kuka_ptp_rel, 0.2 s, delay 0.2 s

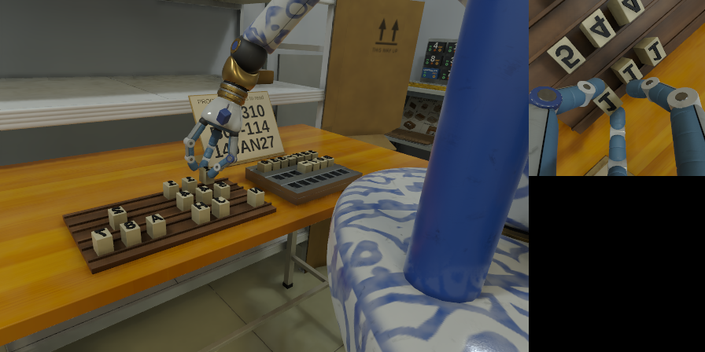R joints -18 54 28 90 4 39 -31, 418 398 61, -23 34 -91, 47 86 21, 28, tips 0 -23 146, 17 10 145, -20 12 146. Torso joints 518. Base. Camera -266 293 315, 93 -3 -37, -2 -100 5

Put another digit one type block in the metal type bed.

PTP_REL {A1 4.91, A2 -1.92, A3 -0.75, A4 2.62, A5 1.56, A6 1.16, A7 -5.58}
GRIP(9.5)
SET_middle({middle_x 0.6, middle_y -1.2, middle_z 0.2})
SET_torso({t1 0.9})
